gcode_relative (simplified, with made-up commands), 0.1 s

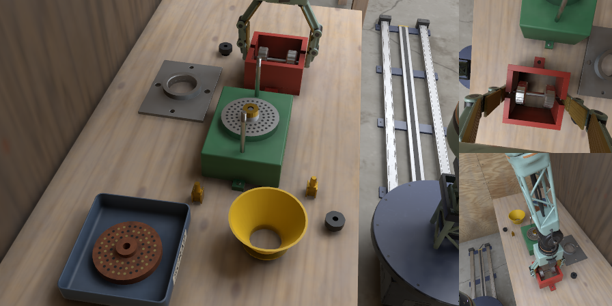R 616 11 878, 0 0 -100, 100 -1 0, 141. Camera 543 1009 1555, 13 -69 -72, -98 -19 1

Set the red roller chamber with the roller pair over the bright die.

G91 G1 X0.0 Y0.0 Z0.0 A0.0 B0.0 C0.0 S121.9
